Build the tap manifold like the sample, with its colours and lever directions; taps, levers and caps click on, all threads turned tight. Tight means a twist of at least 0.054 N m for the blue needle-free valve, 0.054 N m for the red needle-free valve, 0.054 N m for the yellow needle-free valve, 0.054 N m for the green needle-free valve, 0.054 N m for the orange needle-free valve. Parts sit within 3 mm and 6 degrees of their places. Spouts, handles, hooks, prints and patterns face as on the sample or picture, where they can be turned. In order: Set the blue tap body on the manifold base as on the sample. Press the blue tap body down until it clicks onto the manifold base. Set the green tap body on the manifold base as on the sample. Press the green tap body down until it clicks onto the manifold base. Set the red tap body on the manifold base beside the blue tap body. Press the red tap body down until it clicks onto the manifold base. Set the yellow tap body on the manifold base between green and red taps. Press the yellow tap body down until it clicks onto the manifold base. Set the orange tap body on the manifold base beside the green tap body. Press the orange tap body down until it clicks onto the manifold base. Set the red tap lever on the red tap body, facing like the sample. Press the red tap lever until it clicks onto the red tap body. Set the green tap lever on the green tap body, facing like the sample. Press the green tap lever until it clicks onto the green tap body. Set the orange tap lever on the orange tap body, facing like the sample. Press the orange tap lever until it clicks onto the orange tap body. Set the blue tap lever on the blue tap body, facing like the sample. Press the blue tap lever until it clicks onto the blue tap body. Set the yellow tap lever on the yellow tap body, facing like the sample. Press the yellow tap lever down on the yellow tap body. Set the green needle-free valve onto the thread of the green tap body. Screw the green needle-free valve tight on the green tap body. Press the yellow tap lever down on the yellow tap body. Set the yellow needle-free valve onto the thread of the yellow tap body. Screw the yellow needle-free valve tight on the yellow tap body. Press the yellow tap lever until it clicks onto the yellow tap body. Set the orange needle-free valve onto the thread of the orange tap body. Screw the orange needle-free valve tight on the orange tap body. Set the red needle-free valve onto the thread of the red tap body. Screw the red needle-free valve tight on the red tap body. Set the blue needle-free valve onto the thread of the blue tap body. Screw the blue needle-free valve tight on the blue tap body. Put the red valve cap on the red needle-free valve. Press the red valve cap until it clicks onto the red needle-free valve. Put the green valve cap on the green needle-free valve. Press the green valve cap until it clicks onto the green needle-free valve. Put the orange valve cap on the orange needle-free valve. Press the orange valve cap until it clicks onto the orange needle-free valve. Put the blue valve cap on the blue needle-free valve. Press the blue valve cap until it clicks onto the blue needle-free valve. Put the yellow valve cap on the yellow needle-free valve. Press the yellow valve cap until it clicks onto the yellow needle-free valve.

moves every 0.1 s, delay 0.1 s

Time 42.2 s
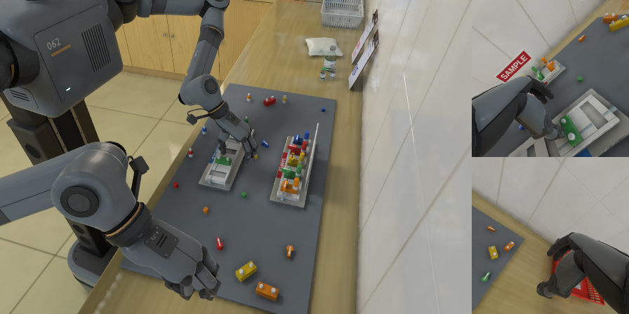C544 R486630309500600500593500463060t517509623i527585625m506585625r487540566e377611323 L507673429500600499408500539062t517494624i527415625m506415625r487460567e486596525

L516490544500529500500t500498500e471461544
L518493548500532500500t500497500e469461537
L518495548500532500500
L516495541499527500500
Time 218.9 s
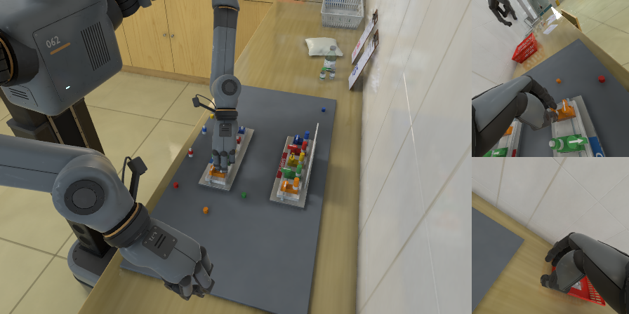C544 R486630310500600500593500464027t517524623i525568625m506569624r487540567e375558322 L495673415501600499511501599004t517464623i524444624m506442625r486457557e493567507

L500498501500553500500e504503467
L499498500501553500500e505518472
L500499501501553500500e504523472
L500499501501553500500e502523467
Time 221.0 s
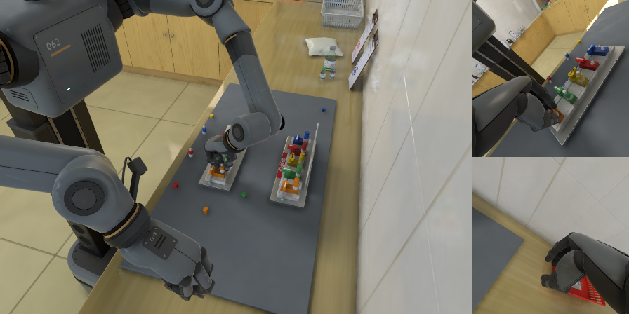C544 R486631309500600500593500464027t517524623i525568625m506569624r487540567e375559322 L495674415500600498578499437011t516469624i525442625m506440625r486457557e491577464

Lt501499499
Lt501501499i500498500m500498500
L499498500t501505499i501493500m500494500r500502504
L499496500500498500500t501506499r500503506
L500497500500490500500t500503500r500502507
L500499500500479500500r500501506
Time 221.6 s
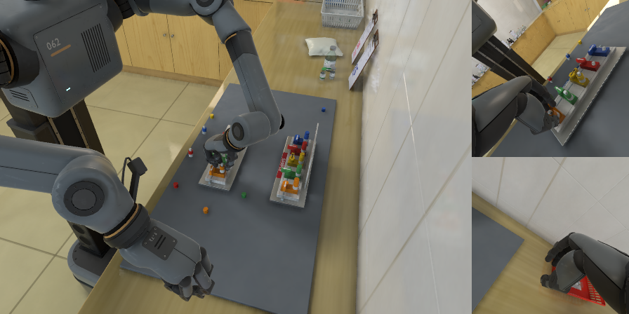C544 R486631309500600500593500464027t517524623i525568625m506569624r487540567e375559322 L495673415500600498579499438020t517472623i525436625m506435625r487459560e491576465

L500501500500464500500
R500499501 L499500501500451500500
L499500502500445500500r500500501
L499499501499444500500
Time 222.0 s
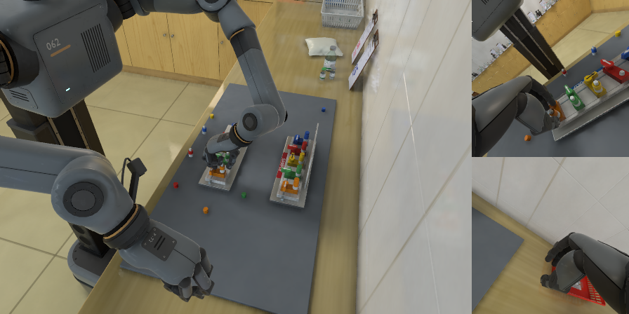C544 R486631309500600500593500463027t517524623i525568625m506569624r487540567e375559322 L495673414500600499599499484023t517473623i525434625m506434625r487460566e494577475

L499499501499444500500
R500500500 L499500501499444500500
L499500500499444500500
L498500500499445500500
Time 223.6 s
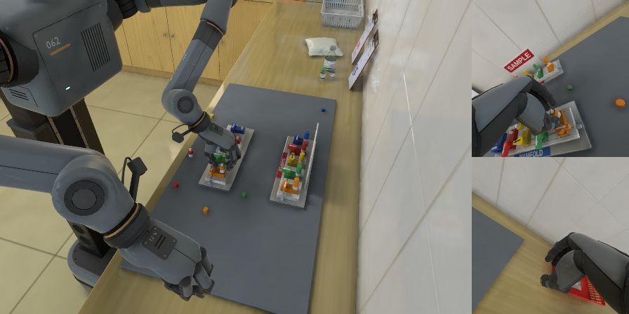C544 R486631309500600500593500463027t517524623i525568625m506569624r487540567e375558322 L496672415500600498400500497023t517473623i525434625m506434625r487460566e496576488

L499502500501458500500
L499503500501471500500
L499502500500485500500
L500500500500495500500
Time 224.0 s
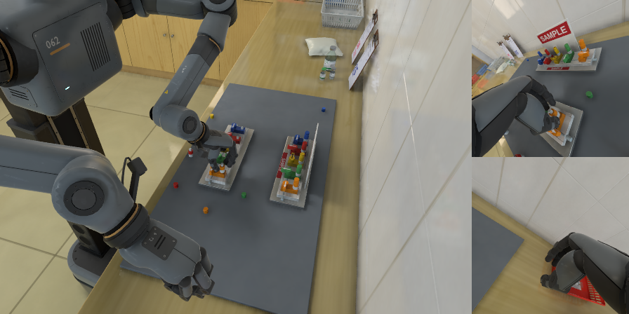C544 R486631309500600500593499463027t517524623i525568625m506569624r487540567e375558322 L495673415500600499421499438023t517473623i525434625m506434625r487460566e495585478

R500499501
hold
hold
R499500500 L500500499
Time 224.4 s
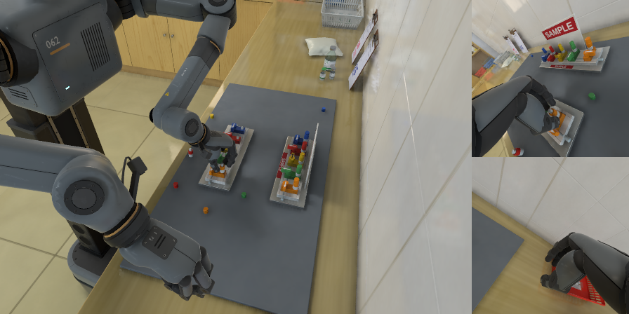C544 R486630310500600500593499463027t517524623i525568625m506569624r487540567e375558322 L495673415500600499424499435023t517473623i525434625m506434625r487460566e494585478

hold
L499500499
R500500500 Lt500496500i500505500m500506500
L500500499
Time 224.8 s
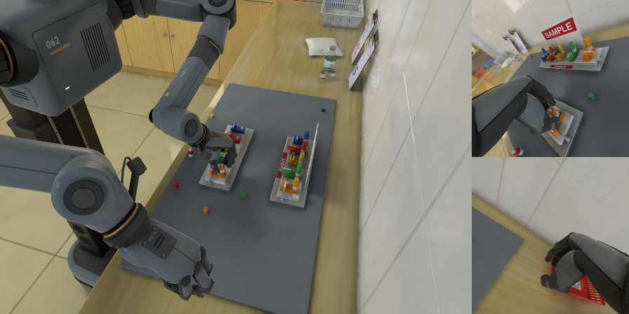C544 R486630309500600500593499464027t517524623i525568625m506569624r487540567e375558322 L495673414500600499424499435022t517473623i525434625m506434625r487460566e494585477

Lt500496500i500505500m500506499
Lt500496501i499505500m500506500
Lt500497500i500505500m500506500
Lt500496500i499506500m500500499
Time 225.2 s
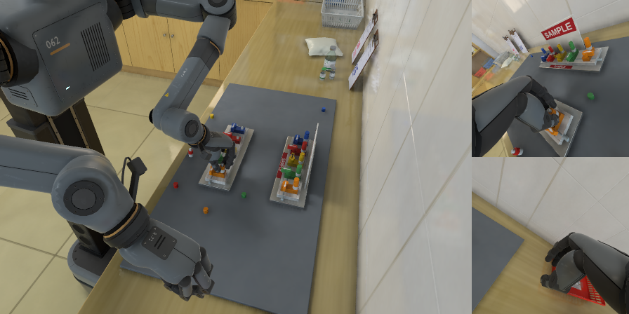C544 R486630309500600500593500463027t517524623i525568625m506569624r487540567e375558322 L495673414500600499424499435011t517468624i525441625m506441625r487460566e494585477

Lt500499500i500503500m500502499
Lt501489497i500505498m500507497r500500499
Lt502481493i499509496m500512495r500500497
Lt502478491i499511495m500512494
L499500500500505500500t502481493i499510496m500511495r500500497
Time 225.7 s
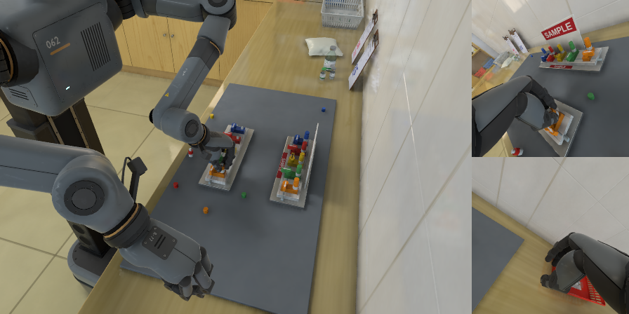C544 R486630309500600500593500463027t517524623i525568625m506569624r487540567e375558322 L495674414500600499424499435006t517465623i524443625m506442625r487460564e494585477

L499500500500515500500r500500497e501492504
L500500500500528500500r500500497
L499500501500542500500r500500497
L499500501500550500500t502480493m500511495r500500497e503477527
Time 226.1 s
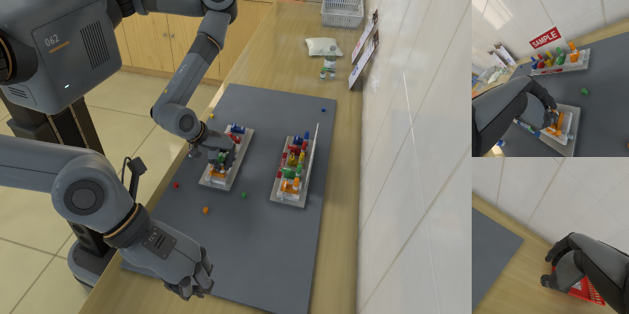C544 R486630309500600500593500463027t517524623i525568625m506569624r487540567e375557322 L495674414500600499408500461005t517465623i524444624m506443625r487460561e495582479

L499500501500552500500t502478491i499511495m500512494
L499499501500553500500t502475489i499513494m500514493r500499498e499480536
L499499502500553500500t503474489
L499499502500553501500r500499499
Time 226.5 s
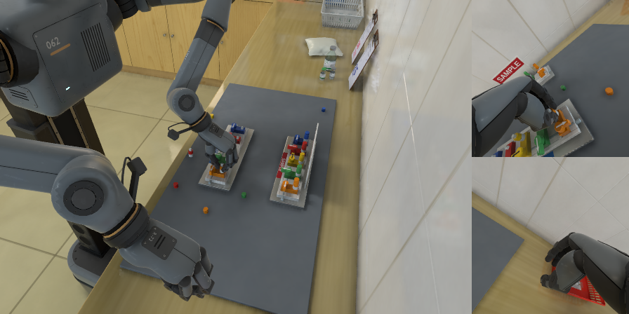C544 R486630309500600500593499463027t517524623i525568625m506569624r487540567e375559322 L495674414501600500407501538005t517465623i524444624m506443625r487459558e495574492

L500500502499553501500r500499499e494493540
L500499502499553501500
L500499502500553500500
R500500500 L500500501500553500500
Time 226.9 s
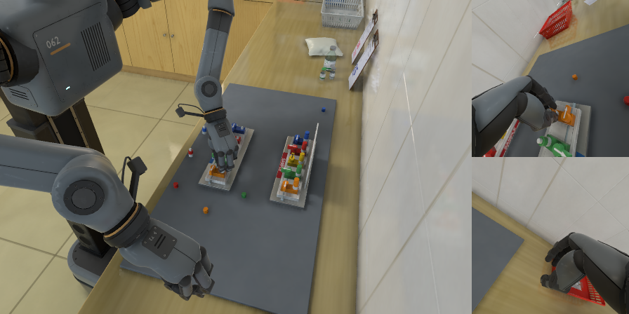C544 R486630310500600500593499463027t517524623i525568625m506569624r487540567e375558322 L495674415501600499462501593005t517464623i524443624m506442625r487458557e493569507

L500499501500553501500
L500499501500553501500e504502479
L500500501500553501500
R499500500 L500499501501553501500
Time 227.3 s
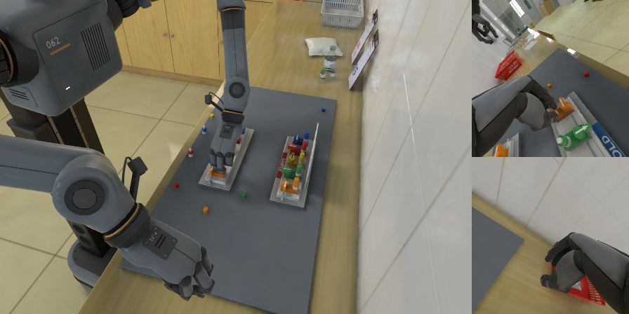C544 R486630309500600500593500463027t517524623i525568625m506569624r487540567e375558322 L495674415501600498540501592004t517464623i524444624m506443625r487458557e494567502

L500499500501553500500
L500499500501552500500
L500499500501552501500e499517461
L500500500501553501500
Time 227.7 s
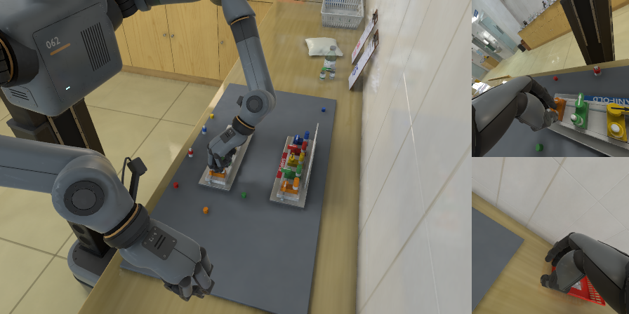C544 R486631309500600500593500463027t517524623i525568625m506569624r487540567e375558322 L495674415501600498594500535005t517464623i524444624m506443625r487458557e495572487

R500499501 L500499500501553500500
L499499500501546500500
L499499500501534500500
L499499500500520500500
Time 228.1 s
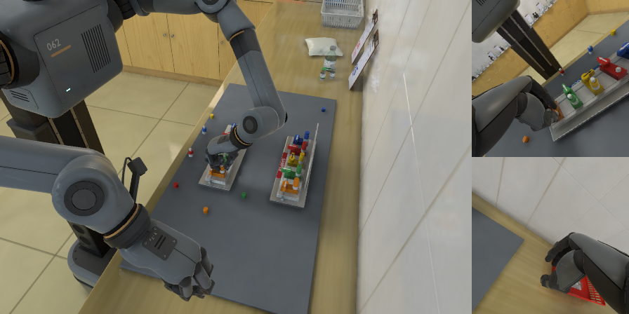C544 R486631309500600500593500463027t517524623i525568625m506569624r487540567e375559322 L495674414500600498593500464005t517465623i524444624m506443625r487458557e493577471

L499499501500508500500
Lt502477491i499511496m500513494r500499499
Lt501481493i499509497m500511495
Lt502478491i499511496m500512494
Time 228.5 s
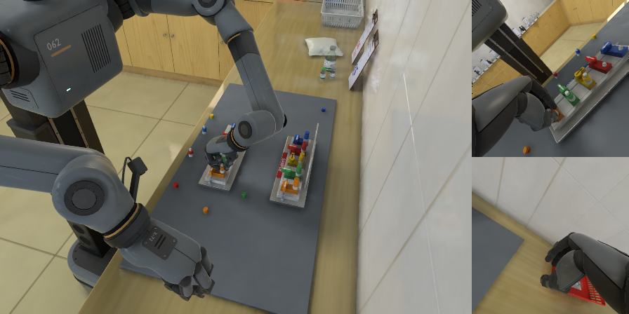C544 R486630309500600500593500463027t517524623i525568625m506569624r487540567e375559322 L495674414500600498588499453005t517465623i524444624m506443625r486458556e492577467

Lt501488496i500506498m500506497
Lt500499500i500500499m500501500r500501501
Lt500501500i500499500m500499500
Lt500501500i500498500m500498500
L499500500t500501499i500498500m500498499
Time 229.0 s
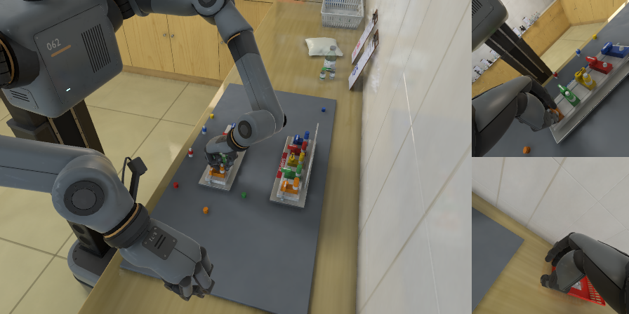C544 R486630309500600500593500463027t517524623i525568625m506569624r487540567e375559322 L495674415500600498588499453008t517467624i524443624m506442625r487458557e492577467

Li500498500m500498500
L500498500t500503499i500495500m500494500r500500501
L500496500t500506500i501493500m500493500r500501505
L500495499500495500500m500495500r500501505
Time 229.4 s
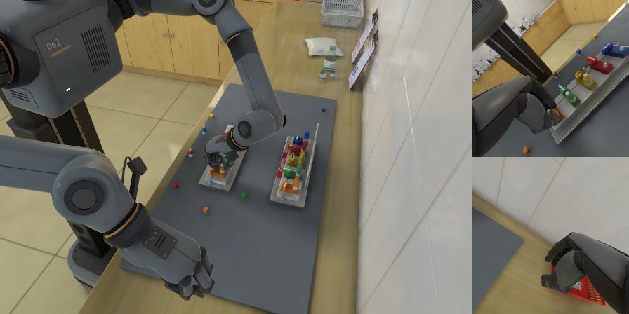C544 R486630310500600500593500463027t517524623i525568625m506569624r487540567e375559322 L495674415500600499589500453013t517469623i525440624m506439625r487458557e492577467

L500497499500486500500t500502501r500501506
L500500500500473500500r500501505
R500500500 L500501501499458500500
L499500502499449500500t500499500r500500502
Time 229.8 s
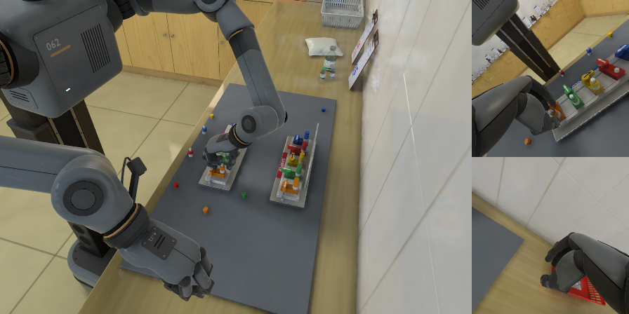C544 R486630309500600500593500463027t517524623i525568625m506569624r487540567e375559322 L495673414500600499596500474023t517474624i525434624m506434625r487460564e493577471

L499499502500446500500r500500501e506491545
R500499501 L499499501500446500500r500500501
R499500500 L499500500499445500500
L498501500499445500500
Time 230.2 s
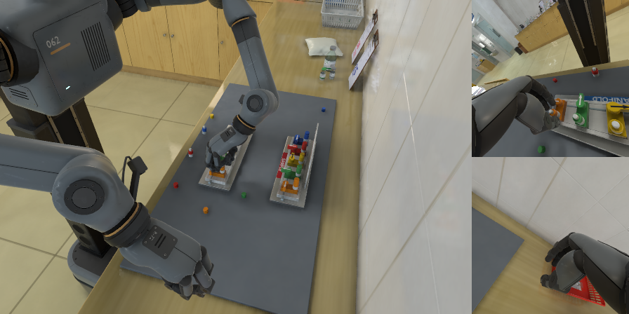C544 R486630310500600500593499464027t517524623i525568625m506569624r487540567e375558322 L495672415501600499587500549022t517473624i525434624m506434625r487460566e496573490

L499499500499445500500
R500499500 L499499500499446500500
L499500500499445500500
L499499499499445499500
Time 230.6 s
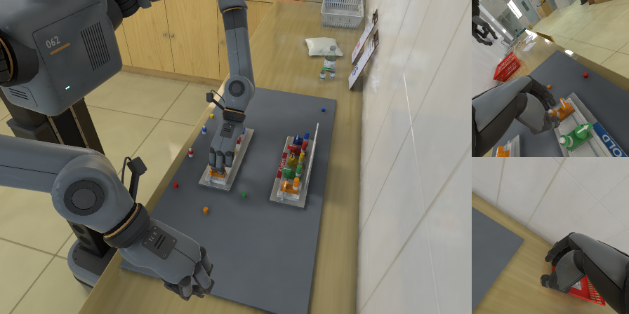C544 R486630310500600500593500464027t517524623i525568625m506569624r487540567e375558322 L495672415500600499524501597022t517473624i525434624m506434625r487460567e493568505

L500499498499445499500e499492492
L500500498500446500500e503511497
L500501500501446500500
L500501502501446500500
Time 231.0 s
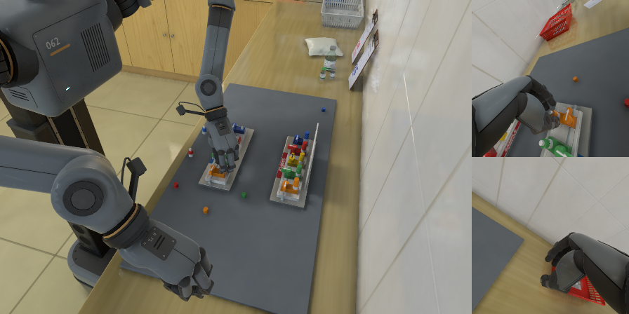C544 R486631309500600500593500463027t517524623i525568625m506569624r487540567e375559322 L495672414500600498445502584022t517473624i525434624m506434625r487460567e493566504

L500501501501446499500e506519467
L500501500501445499500
L500500499501445499500e502521461
L500501498501446499500e499521460
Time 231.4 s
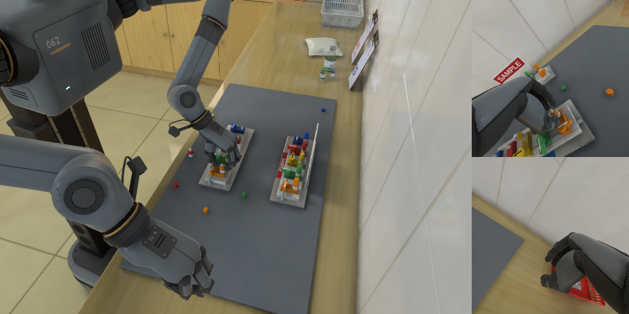C544 R486630309500600500593499463027t517524623i525568625m506569624r487540567e375558322 L495672414500600498402500518022t517473624i525434624m506434625r487460567e496575493

L500502498501446499500
L500502499501453500500e496521473
R501500501 L500502501501465500500e496513480
L500502501500479500500e497503486
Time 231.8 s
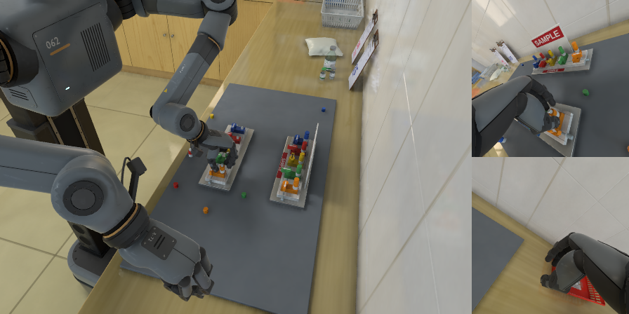C544 R486630309500600500593499463027t517524623i525568625m506569624r487540567e375558322 L496673414500600499417499444022t517473624i525434624m506434625r487460567e495584479

hold
hold
L499500500
R500499500 L499500500500500500500
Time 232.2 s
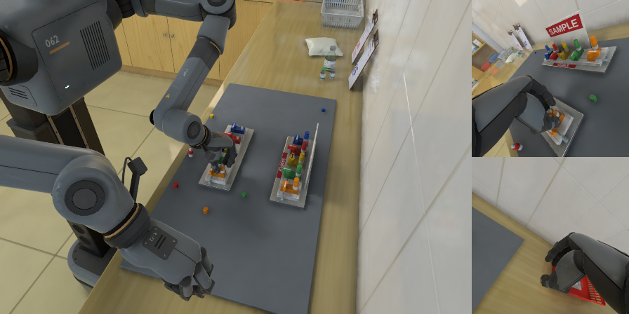C544 R486631309500600500593500463027t517524623i525568625m506569624r487540567e375558322 L495674414500600499429499429022t517473624i525434624m506434625r487460567e494585476

R499499499 L500500499
hold
hold
R500500501 Lt500494500i500503501m500505500
